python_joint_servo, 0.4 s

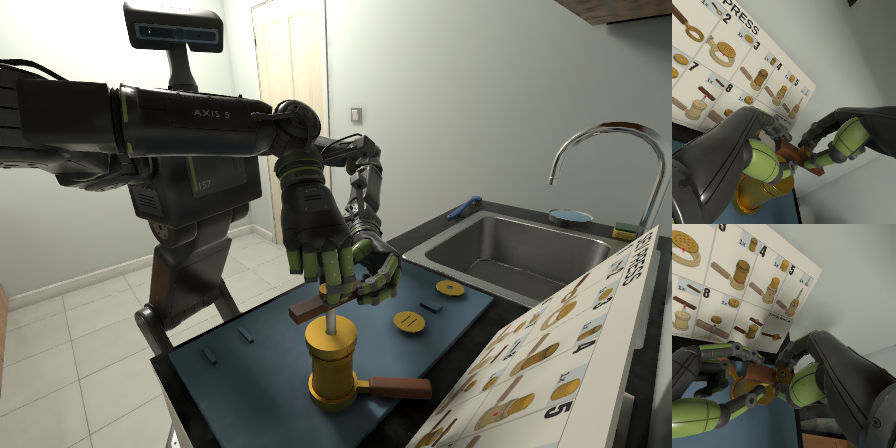R joints 111 35 -107 100 68 -92 103, 552 -201 190, 3 -2 -100, 76 -65 4, 18, tips 13 30 124, 24 62 125, 6 64 124, -10 43 56, -22 42 51. L joints 80 17 -100 83 -46 -13 -146, 561 -163 175, -8 -99 -14, -100 8 0, 26, tips 15 -26 125, 24 -67 125, 6 -68 126, -10 -40 66, -21 -39 59. Torso joints 475. Base. Camera 743 -488 420, -49 79 -37, 85 52 -3
right.servo_j([1.932, 0.610, -1.861, 1.738, 1.180, -1.601, 1.805])
right.gripper.move(0.018)
right.move_thumb(0.013, 0.030, 0.124)
right.move_index(0.024, 0.062, 0.125)
right.move_middle(0.006, 0.064, 0.124)
right.move_ring(-0.010, 0.043, 0.056)
right.move_little(-0.022, 0.042, 0.051)
left.servo_j([1.389, 0.301, -1.746, 1.446, -0.798, -0.225, -2.552])
left.gripper.move(0.026)
left.move_thumb(0.015, -0.026, 0.125)
left.move_index(0.024, -0.067, 0.125)
left.move_middle(0.006, -0.068, 0.126)
left.move_ring(-0.010, -0.040, 0.066)
left.move_little(-0.021, -0.039, 0.059)
torso.move(0.475)
base.move(0.000, 0.000, 0.000)

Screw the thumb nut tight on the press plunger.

right.servo_j([1.933, 0.608, -1.859, 1.737, 1.183, -1.607, 1.809])
right.gripper.move(0.022)
right.move_thumb(0.013, 0.026, 0.124)
right.move_index(0.025, 0.065, 0.125)
right.move_middle(0.006, 0.067, 0.125)
right.move_ring(-0.011, 0.043, 0.056)
right.move_little(-0.021, 0.041, 0.052)
left.servo_j([1.390, 0.302, -1.749, 1.450, -0.795, -0.227, -2.552])
left.gripper.move(0.023)
left.move_thumb(0.014, -0.027, 0.125)
left.move_index(0.024, -0.065, 0.125)
left.move_middle(0.006, -0.063, 0.124)
left.move_ring(-0.010, -0.040, 0.065)
left.move_little(-0.021, -0.039, 0.060)
